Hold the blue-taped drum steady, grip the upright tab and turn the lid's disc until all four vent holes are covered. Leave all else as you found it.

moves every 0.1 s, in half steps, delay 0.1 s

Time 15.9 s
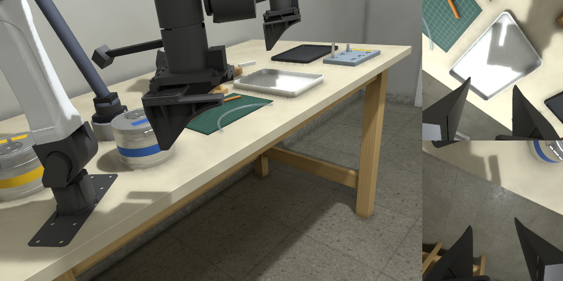C526 R480549366499600501516499599075 L538550507498600499515501599075

hold
R497496504500496500500 L494496492498502501500
R494492510500488500493 L486490480492504502500
R486484522500478500500 L470482461486508502500
R479476535500466500495 L453474438476514505496
R471468547499454498500 L435468416468518507500
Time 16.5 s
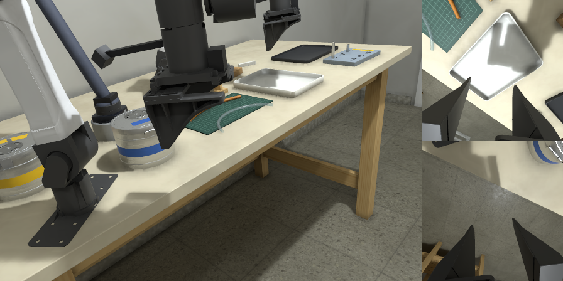C526 R480549367499600502513499599068 L538550506498600498515502599075

R464466555499448498495 L423462399461522507500
R459466557498444496500 L415464392458524509500
R457470558499442494494 L411468387456524514496
R456474556500442491500 L407472385456524519500
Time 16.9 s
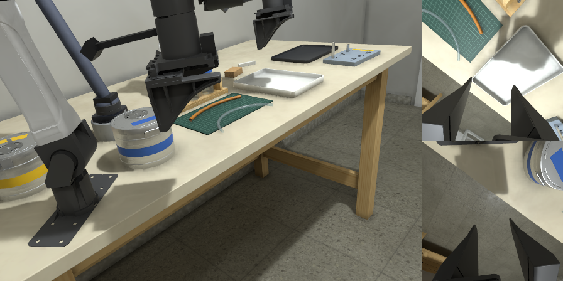C526 R476546375500600502490498600058 L529547495495599485524516596071

R455480555499442489495 L405472386457524521500
R453486556498442492500 L405474386457526525500
R451492555497444495495 L404474386457526527497
R453496554496444497500 L404476388458526529500
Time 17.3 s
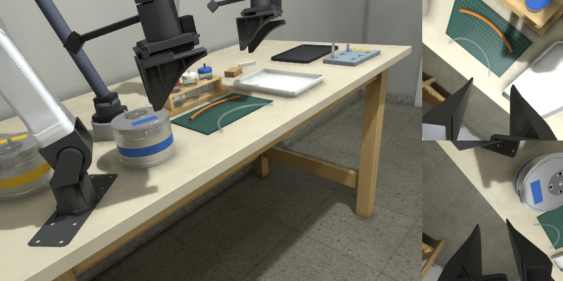C526 R471542385506600504462499592047 L518545479484594469534534588067

R453498554497446499494 L404482388462528532500
R453500554496446500500 L404488388462528532500
R453502554495446503495 L408494387461526530496
R453502554493448503500 L413504387458524529500
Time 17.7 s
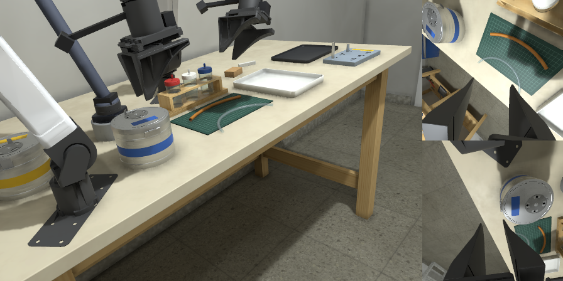C526 R465541395506600506436499577036 L505542465467585459541552575064

R457504554491450504495 L417512387458520529500
R461506557489450505500 L421514385457520527500
R462504560490450503496 L422516384457520525497
R466500558492450502500 L427518389458518524500
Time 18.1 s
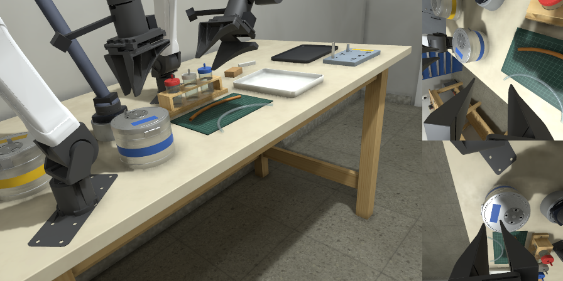C526 R458542404502600505417499555026 L491542451452573451543568559060

R471500556492454502500 L431522398460516523500
R480500545493460499500 L443522412466512521500
R487502537495468498500 L456520426471510518500
R492502526498476496500 L473514444
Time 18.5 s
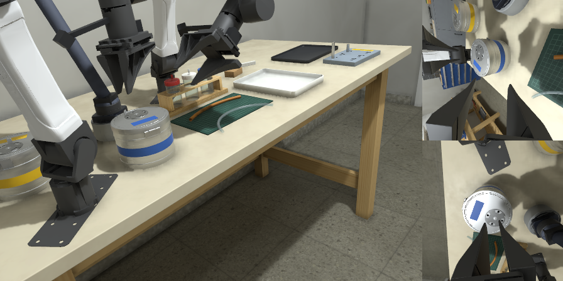C526 R452543412499600501406499534022 L480545438440559446541581542057

R499498516501484497497 L486508462485502510500
R503496512503490496497
R507496510
hold
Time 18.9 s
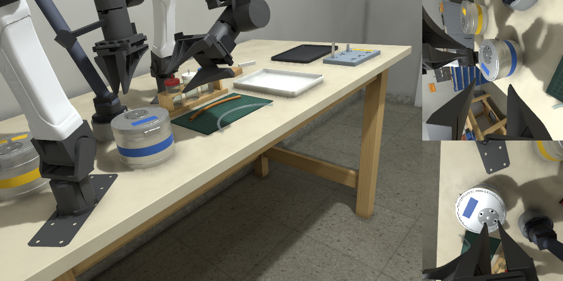C526 R450544414498600499403499526019 L477546431437552443540585534057

hold
hold
R505498511 L493510495
R501508515502496499500 L487522482503498510500
R494518520504496503500 L480540467503496512500
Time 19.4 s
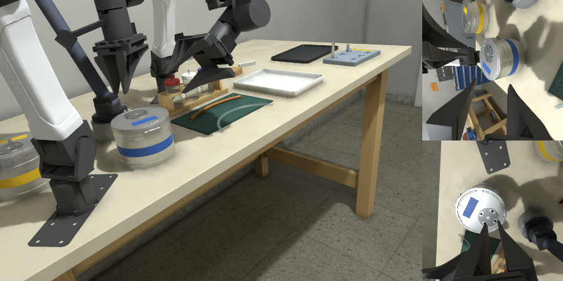C526 R450544414498600499403499525019 L477546431437551442540586533057

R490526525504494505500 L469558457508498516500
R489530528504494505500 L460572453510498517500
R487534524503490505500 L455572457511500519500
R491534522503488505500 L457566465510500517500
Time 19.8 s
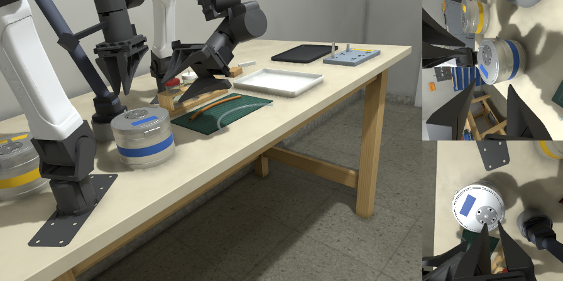C526 R450545416498600501403498524019 L474551427435551444536586535057

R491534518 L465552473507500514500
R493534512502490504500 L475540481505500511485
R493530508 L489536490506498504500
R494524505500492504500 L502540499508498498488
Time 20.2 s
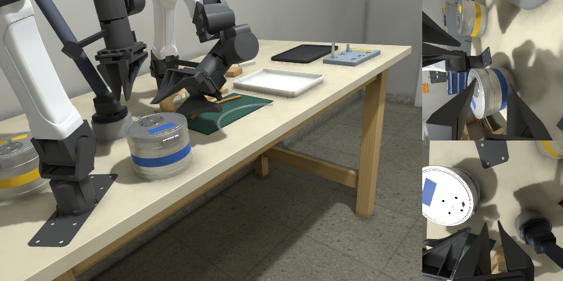C526 R449549418497600501402497520019 L468559424432550447532586539051

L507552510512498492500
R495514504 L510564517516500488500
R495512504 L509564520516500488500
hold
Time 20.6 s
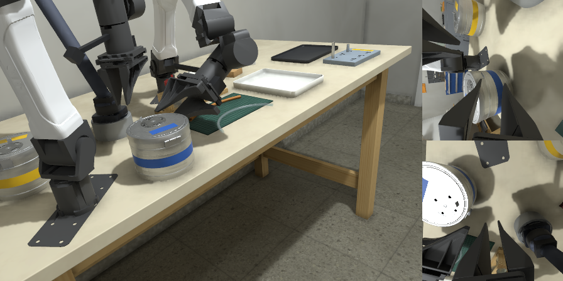C526 R448551418497600501402496519019 L469562423433552447533585541039

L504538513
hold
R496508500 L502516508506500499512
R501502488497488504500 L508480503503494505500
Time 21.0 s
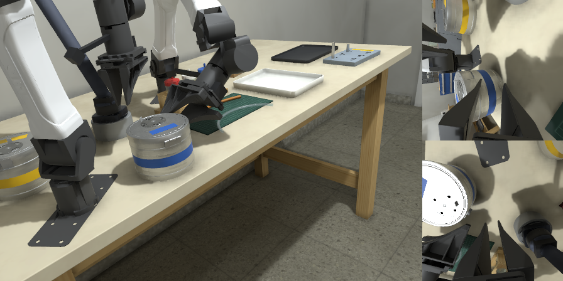C526 R448551418496600502402496518019 L470566424435556449536582544039

R507496477497480504500 L519442498501486511518
R512494470497474504500 L534426484500480513500
R513492467497472504500 L549418463494476512500
R515494466499470503500 L560424436485476505500
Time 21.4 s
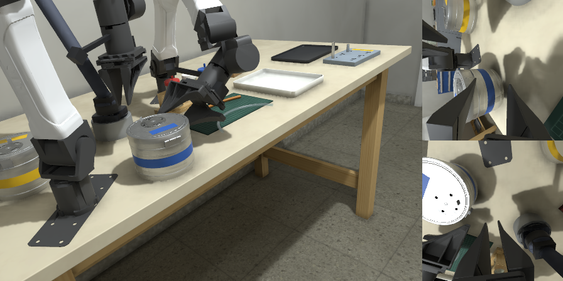C526 R450551418496600501401496514019 L471565425435556448532582547057

R515496466498470501500 L557446420480478501500
R516498468498470501500 L536486423487482500500
R518500469498472501500 L514526436496486500500
R520502473498474501500 L497548453504490503500
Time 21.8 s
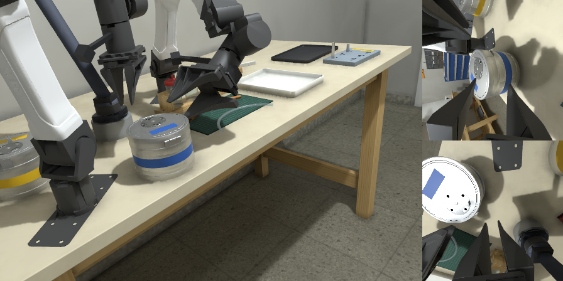C526 R452550414496600501400496502019 L479556416441552438528585545057

R518504473500478500500 L488556470506492504486
R516504477500482500500 L488552488509494500500
R511504481 L496550502511496499493
R509502487 L504560513516496497500
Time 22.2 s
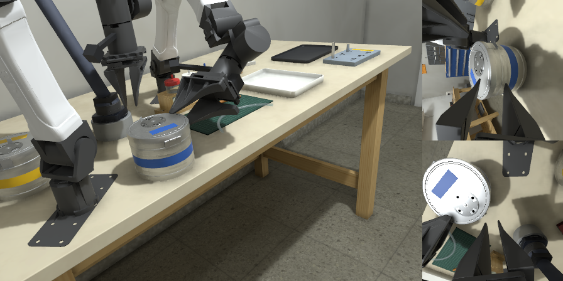C526 R455550412496600500400496493019 L478561411442551436525585546043

L505572520522496494500
L504576522523496493500
hold
hold
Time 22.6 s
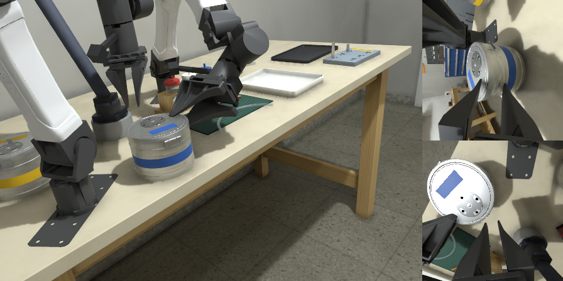C526 R456550411496600501401497490019 L478562411443552436525585547039

L494566538521498492500
L486560553519498493500
R501502493500498500500 L476554571
L467548584522500496500
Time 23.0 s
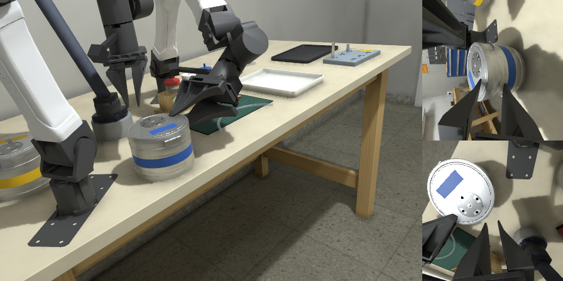C526 R456550411496600501401496490019 L478562412444551435526586545039

L465546585523500498500
L469544575521500499500
L477544562
hold
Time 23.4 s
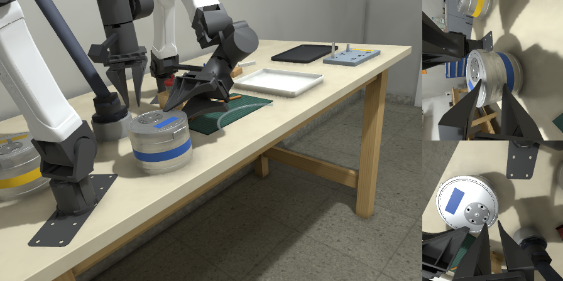C526 R456550411496600501401496489019 L473562421443551436525585546039

hold
hold
R501510497506494499500 L494546529520500495497
R503518501515488499500 L494544529
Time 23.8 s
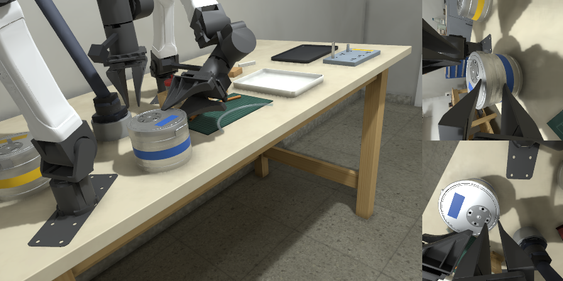C526 R456550411496600501401496489019 L473562422443551436524585546039

R507524505522484500500
R509528509528482502500
R509528509528482502500
R504530505
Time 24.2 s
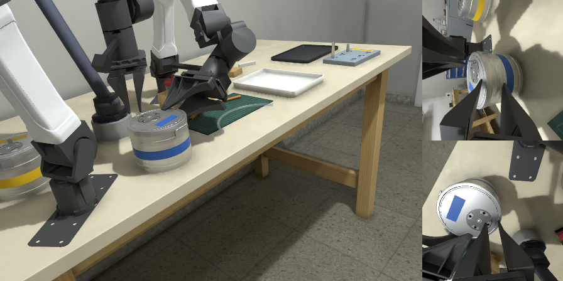C526 R456553410496600506401497485019 L472562422442551436525585546037

R502524504517488503500 L496546529520498495497
R500516504
hold
R502504508507496501481 L496548529
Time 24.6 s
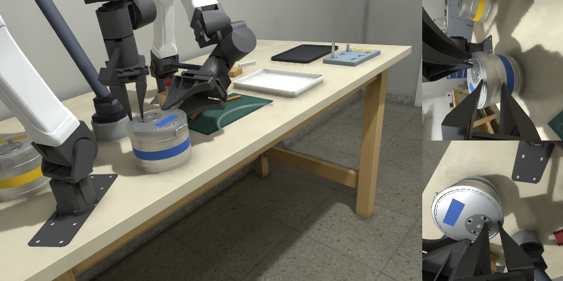C526 R457556409494599513402497480019 L472562422442551436524586546034

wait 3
R503504505504500498500
R504502509504510498500
R507502510503520496500
R511500513502532495500
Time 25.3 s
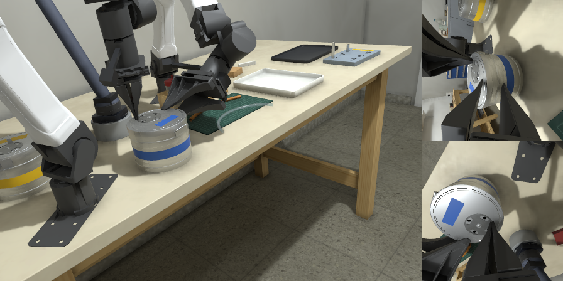C526 R456556409494599514402497479000 L472562422442550436524586545034

R512498516500542496500
R513498518500550496500
R514498520500558496500
R514498520500562496500
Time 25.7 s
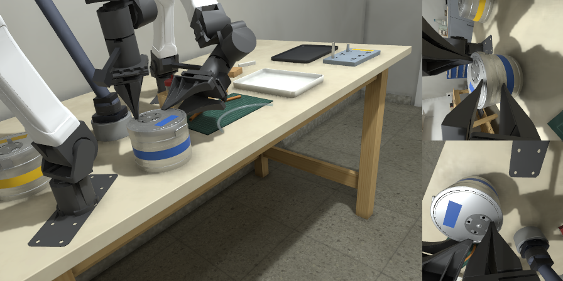C526 R456556410496599513400497492000 L472562422442550436524586545034

R513500523500566496500
R515500522500568496500
R515500522502568495500
R517500521502568495500
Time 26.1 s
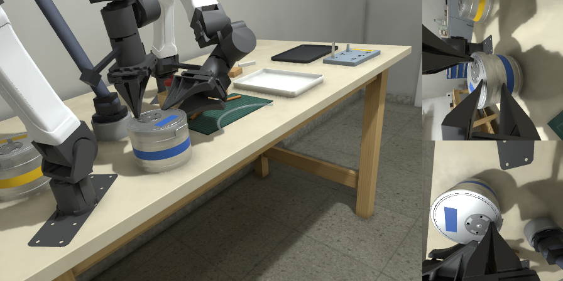C526 R457556411499599513402497517000 L472562422442550436524586545034

R517500523503566496500
R518500520503560496500
R520500519503550496500
R519500517502536495500
